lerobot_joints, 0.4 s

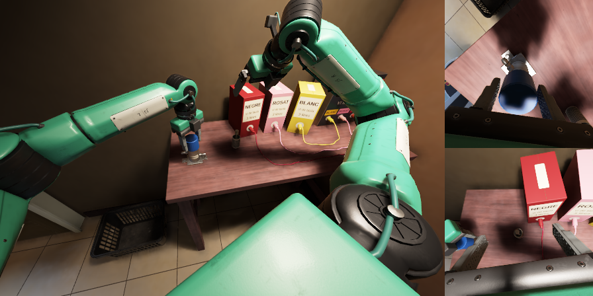R joints 90 77 -47 129 -97 105 57, 468 -401 284, 59 -12 -80, -20 -98 0, 110. L joints 95 -9 -86 71 -86 94 100, 548 -193 94, -1 0 -100, 34 -94 0, 62. Torso joints 527. Head -34 43. Camera 123 -50 473, 60 -41 -69, -56 -83 0
{"right_j1.pos": 89.8, "right_j2.pos": 76.9, "right_j3.pos": -47.4, "right_j4.pos": 129.4, "right_j5.pos": -96.9, "right_j6.pos": 105.1, "right_j7.pos": 57.1, "right_grip.pos": 100, "left_j1.pos": 95.2, "left_j2.pos": -8.9, "left_j3.pos": -86.2, "left_j4.pos": 70.5, "left_j5.pos": -85.9, "left_j6.pos": 94.5, "left_j7.pos": 99.7, "left_grip.pos": 56, "t1.pos": 527.4, "pan.pos": -34.0, "tilt.pos": 43.0}

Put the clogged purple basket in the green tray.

{"right_j1.pos": 89.8, "right_j2.pos": 76.8, "right_j3.pos": -47.4, "right_j4.pos": 129.4, "right_j5.pos": -96.9, "right_j6.pos": 105.1, "right_j7.pos": 57.2, "right_grip.pos": 100, "left_j1.pos": 94.7, "left_j2.pos": -8.9, "left_j3.pos": -85.5, "left_j4.pos": 70.4, "left_j5.pos": -86.4, "left_j6.pos": 95.1, "left_j7.pos": 47.5, "left_grip.pos": 56, "t1.pos": 527.4, "pan.pos": -33.9, "tilt.pos": 43.0}
